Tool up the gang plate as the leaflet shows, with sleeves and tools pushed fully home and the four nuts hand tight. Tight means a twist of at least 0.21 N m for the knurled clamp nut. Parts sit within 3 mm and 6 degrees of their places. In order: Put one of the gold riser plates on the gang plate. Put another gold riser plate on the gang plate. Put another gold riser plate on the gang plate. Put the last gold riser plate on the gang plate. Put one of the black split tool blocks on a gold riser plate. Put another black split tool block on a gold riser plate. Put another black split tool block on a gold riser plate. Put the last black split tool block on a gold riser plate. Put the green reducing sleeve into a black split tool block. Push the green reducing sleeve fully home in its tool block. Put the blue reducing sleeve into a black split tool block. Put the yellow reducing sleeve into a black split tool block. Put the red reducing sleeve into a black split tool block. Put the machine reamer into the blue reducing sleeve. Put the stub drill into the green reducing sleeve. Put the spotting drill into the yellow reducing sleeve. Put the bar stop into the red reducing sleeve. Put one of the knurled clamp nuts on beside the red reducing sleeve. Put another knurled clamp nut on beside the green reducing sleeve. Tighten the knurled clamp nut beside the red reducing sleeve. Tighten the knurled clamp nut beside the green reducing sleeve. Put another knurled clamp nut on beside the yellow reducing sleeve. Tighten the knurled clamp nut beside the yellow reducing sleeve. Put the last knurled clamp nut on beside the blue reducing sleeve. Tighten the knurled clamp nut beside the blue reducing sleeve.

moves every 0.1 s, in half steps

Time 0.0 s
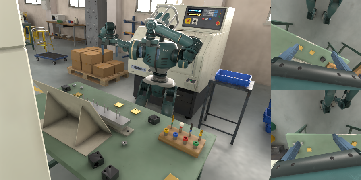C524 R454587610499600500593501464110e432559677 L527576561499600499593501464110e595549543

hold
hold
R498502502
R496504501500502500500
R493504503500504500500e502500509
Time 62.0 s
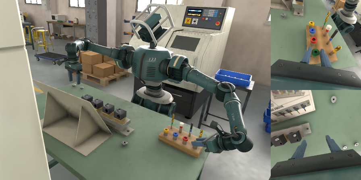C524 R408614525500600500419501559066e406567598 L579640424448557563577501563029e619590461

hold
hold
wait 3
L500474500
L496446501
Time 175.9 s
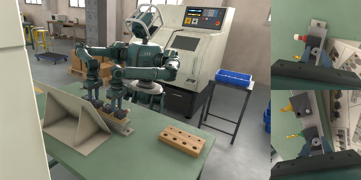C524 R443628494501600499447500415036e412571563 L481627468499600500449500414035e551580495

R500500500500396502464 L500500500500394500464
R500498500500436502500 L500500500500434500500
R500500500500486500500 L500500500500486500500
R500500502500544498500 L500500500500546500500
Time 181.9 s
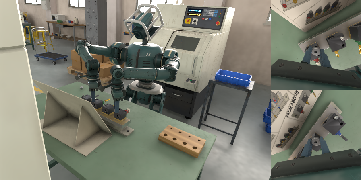C524 R443628494500600499485501599026e414565563 L481628468499600500484500599026e551580495

R501502504500616498500 L502500500500614500500
R502502502498616498500 L500500500500614500500
R500502502498608498500 L500500500498606500500
R500502502500568498500 L500500500498564500500
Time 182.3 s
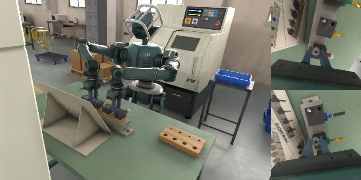C524 R443628494501600499564500577026e415562563 L481628468499600500564501577026e551580495

R500502502500524500500 L500500500500522500500
hold
hold
R500502502500454500514 L500500500500452500515
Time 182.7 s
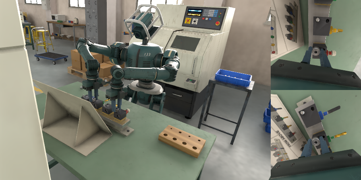C524 R443628494501600499572500570026e415562563 L481628468499600500571501570026e551580495

R502500502500404500510 L500500500500404500509
R502500502500388500500 L500500500500388500500
R500500500500388500500e498508498 L500500500500386500500
R498500498500386502500 L500500500500386500500
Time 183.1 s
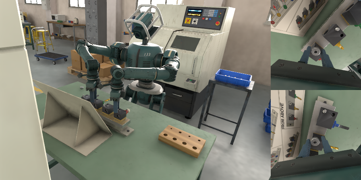C524 R443628495501600499502501600036e414565563 L481628468500600500500500600035e551580495

R500498498500386502500 L500500500500386500500
R502500500500386500500 L500500500500386500500
R500502500500386500500 L500500500500386500500
R500500500500388500500 L500500500500388500500
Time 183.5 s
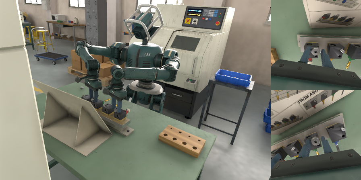C524 R443628494501600499432501574036e413567563 L481628468500600500431500573035e551580495

R500500500500386500500 L500500500500386500500
R500500500500386502500 L500500500500386500500
R500500500500388502500e498504502 L500500500500388500500
R502500500500386500500 L500500500500386500500
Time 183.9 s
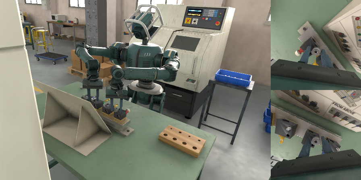C524 R443628495500600499401500486036e413570563 L481628468499600500401499484035e551580495

R500500500500386500500 L500500500500386500500
R500500500500388500500 L500500500500388500500
R500500500500388500500 L500500500500388500500
R500500498500386500500 L500500500500386500500
